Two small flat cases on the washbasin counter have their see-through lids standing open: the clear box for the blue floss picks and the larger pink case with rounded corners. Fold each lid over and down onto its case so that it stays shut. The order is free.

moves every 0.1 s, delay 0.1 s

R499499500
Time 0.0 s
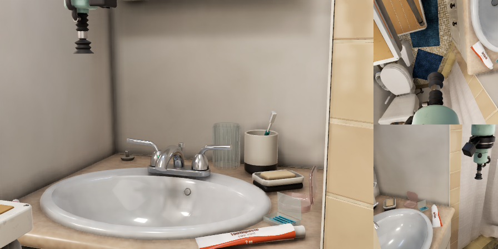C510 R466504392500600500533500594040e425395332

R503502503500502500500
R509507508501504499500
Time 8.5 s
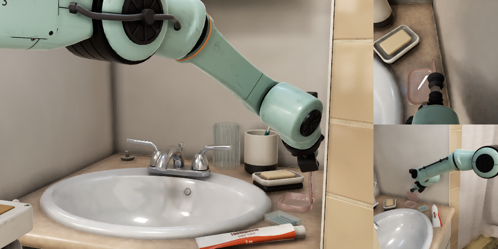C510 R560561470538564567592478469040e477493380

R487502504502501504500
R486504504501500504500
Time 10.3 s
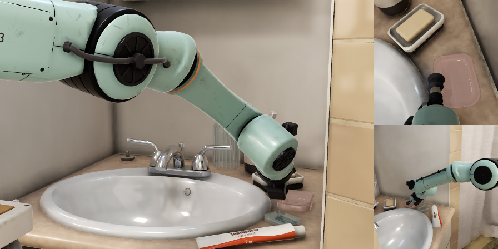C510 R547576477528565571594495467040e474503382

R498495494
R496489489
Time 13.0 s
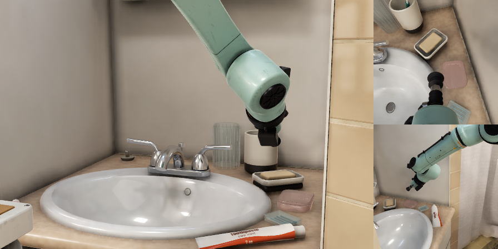C510 R541548471528565571594495467040e475466377

done
